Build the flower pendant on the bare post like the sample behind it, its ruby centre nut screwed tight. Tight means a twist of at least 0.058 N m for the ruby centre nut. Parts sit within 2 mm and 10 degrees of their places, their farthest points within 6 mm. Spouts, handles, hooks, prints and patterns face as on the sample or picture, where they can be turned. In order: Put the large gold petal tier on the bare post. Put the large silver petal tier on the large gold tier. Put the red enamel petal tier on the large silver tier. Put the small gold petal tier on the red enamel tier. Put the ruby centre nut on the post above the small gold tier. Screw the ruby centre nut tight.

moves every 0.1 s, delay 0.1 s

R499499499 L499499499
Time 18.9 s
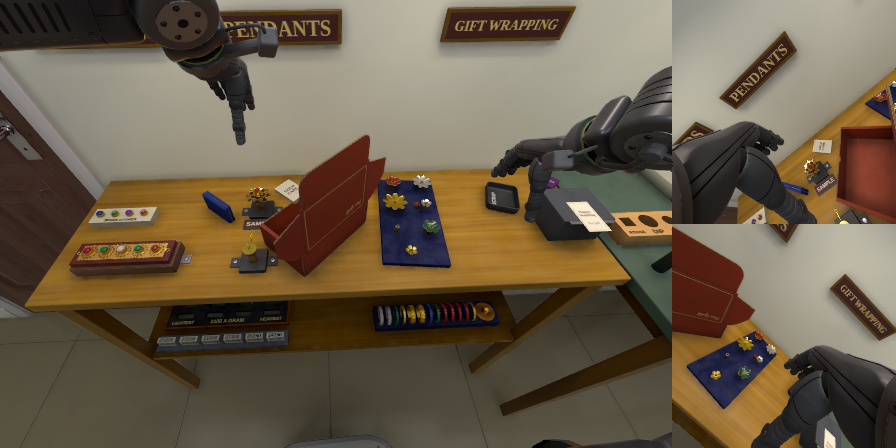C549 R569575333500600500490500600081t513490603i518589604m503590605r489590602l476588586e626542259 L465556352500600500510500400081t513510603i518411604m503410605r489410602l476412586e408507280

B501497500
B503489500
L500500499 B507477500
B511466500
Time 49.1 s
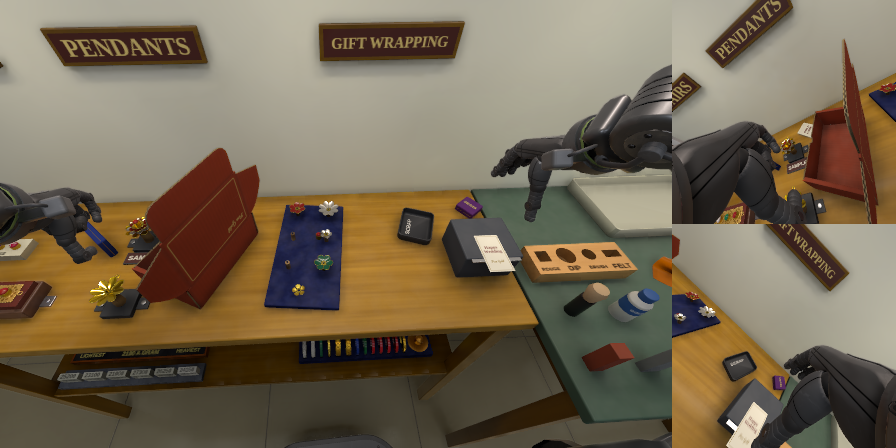C549 R569575333500600500490500600081t513490603i518589604m503590605r489590602l476588586e627542259 L414580316507600505535502406033t513492592i513429592m505464563r492466555l482468550e371547233

L555453511499507501500e518443545
L559464517499507501500e527434546
L562475523500507501500e536432546
L561491529500506502500e542441550
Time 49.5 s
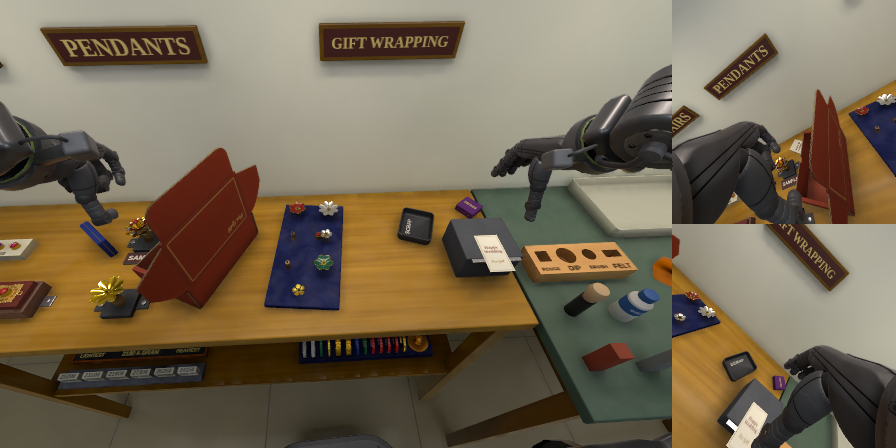C549 R569575333500600500490500600081t513490603i518589604m503590605r489590602l476588586e627542259 L431565319506600503528501404033t513492592i513429592m505464563r492466555l482468550e376530247

L560504534500506502500e545456553
L556518538500506501500e545474556
L553529540500507500500e544488556
L548538540500507500500
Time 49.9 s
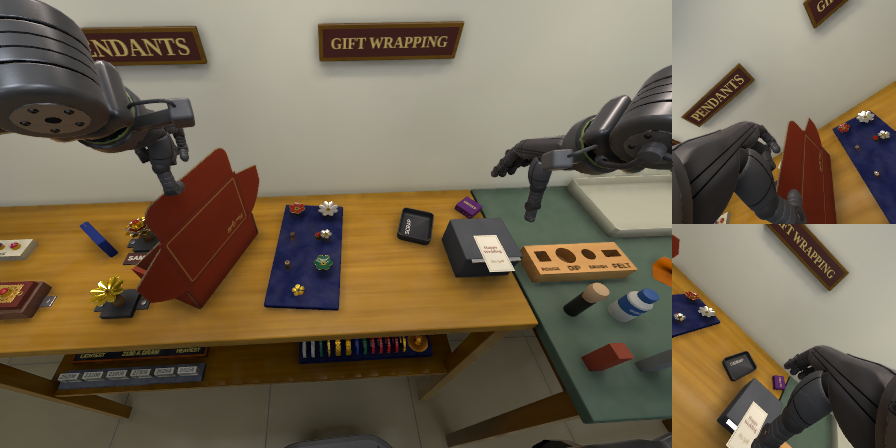C549 R569575333500600500490500600081t513490603i518589604m503590605r489590602l476588586e626542259 L450564330504600502521501402033t513492592i513429592m505464563r492466555l482468550e389513264

L543543539501507501500
L540547539501507501500
L538549538501507501500
L537551538500506500500e541526543
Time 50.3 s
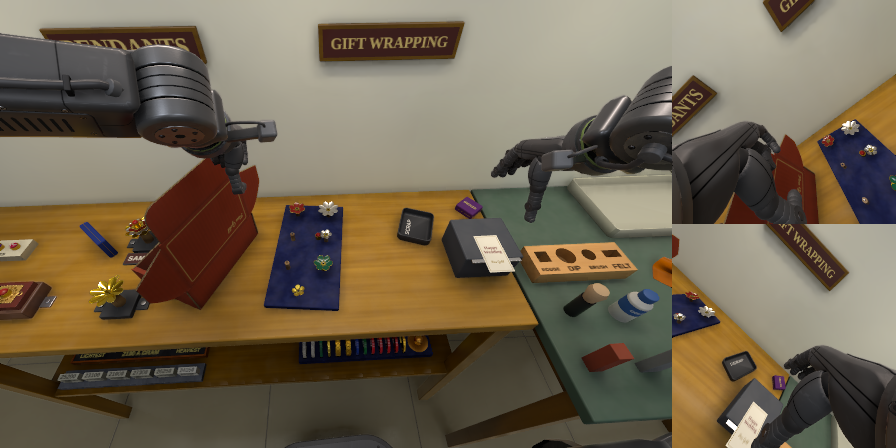C549 R569575333500600500490500600081t513490603i518589604m503590605r489590602l476588586e626542259 L463574341503600501515501401033t513492592i513429592m505464563r492466555l482468550e403514281

L536551538500506500500
L536552539501506500500
L535551539501506500500
L535552539501505501500
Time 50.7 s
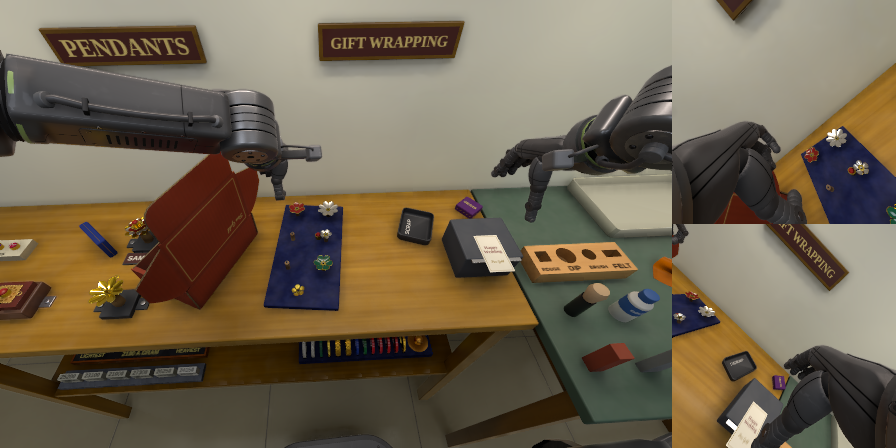C549 R569575333500600500490500600081t513490603i518589604m503590605r489590602l476588586e626542259 L477592355501600500507500400033t513492592i513429592m505464563r492466555l482468550e416522294

L535551538501505501500
L533551535501504500500e542553522
L530550532501504500500e540552516
L523546525e535547511
